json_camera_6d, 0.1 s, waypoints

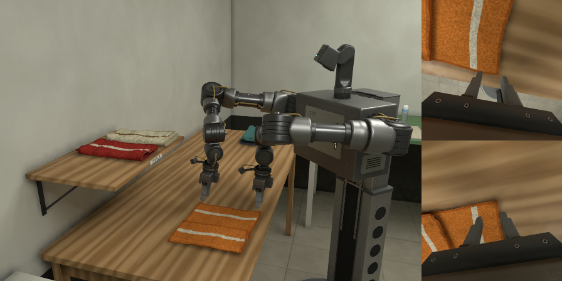R -25 237 1571, -18 93 31, 31 -25 92, 40. L 200 256 1500, -6 96 29, 35 -25 90, 40. Base. Camera 765, -2 -95 -31
{"right": {"position": [-0.025, 0.237, 1.571], "rotation": [-0.933, -0.261, 0.249, 0.315, -0.250, 0.916], "gripper": 0.040}, "left": {"position": [0.200, 0.256, 1.500], "rotation": [-0.935, -0.157, 0.317, 0.348, -0.247, 0.904], "gripper": 0.040}, "base": [0.000, 0.000, 0.000]}

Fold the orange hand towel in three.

{"right": {"position": [-0.037, 0.263, 1.584], "rotation": [-0.933, -0.262, 0.247, 0.312, -0.245, 0.918], "gripper": 0.040}, "left": {"position": [0.188, 0.282, 1.510], "rotation": [-0.935, -0.159, 0.316, 0.347, -0.245, 0.905], "gripper": 0.040}, "base": [0.000, 0.000, 0.001]}
